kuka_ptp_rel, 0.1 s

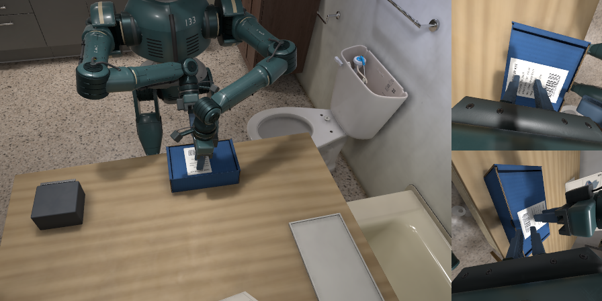R joints 96 7 -103 124 -131 99 30, 396 18 116, 71 -2 -70, 70 -3 71, 16. L joints 97 17 -102 84 -81 73 -27, 495 14 84, 3 -13 -99, -100 4 -3, 30. Torso joints 350. Base. Camera 1167 -98 924, -63 19 -75, 24 97 4

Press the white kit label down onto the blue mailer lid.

R: PTP_REL {A1 1.89, A2 2.98, A3 1.15, A4 3.37, A5 2.88, A6 -0.46, A7 0.01}
L: PTP_REL {A1 0.23, A2 -0.01, A3 0.15, A4 0.01, A5 0.20, A6 0.26, A7 0.01}
L: GRIP(30.2)
SET_torso({t1 -1.2})
